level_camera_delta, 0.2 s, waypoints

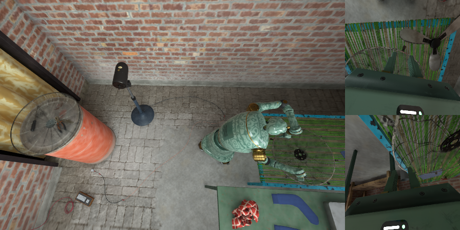R 1237 1710 48, 59 80 -14, 23 0 97, 28. L 1101 1627 462, -10 99 4, 33 -1 94, 32. Base. Camera 2359, -4 91 40, 100 4 0

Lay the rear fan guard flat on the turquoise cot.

done
